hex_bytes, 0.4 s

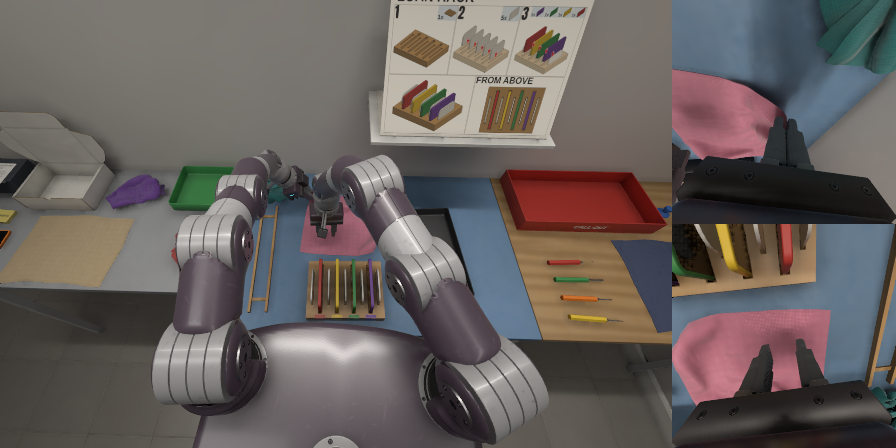R -31 803 486, -4 100 -1, -100 -4 -8, 34. L -89 808 637, 47 87 19, -4 -19 98, 6. Base. Head 5 57. Camera 1676, 0 84 54, 100 0 0

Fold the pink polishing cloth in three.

8C3A9089E8717CC9C39B88048007FE800800800FB4800800800800800
